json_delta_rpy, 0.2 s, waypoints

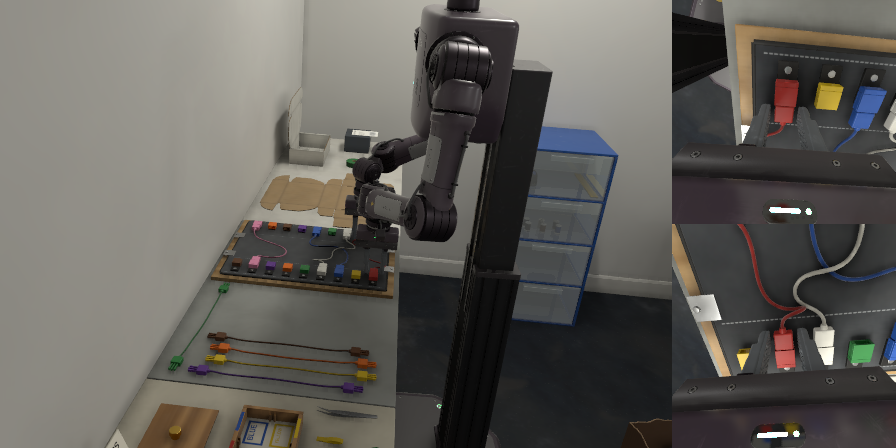R 225 -251 39, 0 -1 -100, 100 -6 0, 32. L 190 -45 39, 0 0 -100, 100 -6 0, 32. Base. Camera 274 1456 852, 2 -91 -42, -100 -4 6

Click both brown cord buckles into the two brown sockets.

{"right": {"position": {"x": 2.8, "y": 2.0, "z": 24.4}, "rotation": {"roll": 0.1, "pitch": 0.0, "yaw": 0.5}}, "left": {"position": {"x": 0.4, "y": 2.0, "z": 23.7}, "rotation": {"roll": 0.0, "pitch": 0.1, "yaw": 0.8}}, "base": {"forward": 0.1, "left": 0.0, "turn_left": 0.0}}
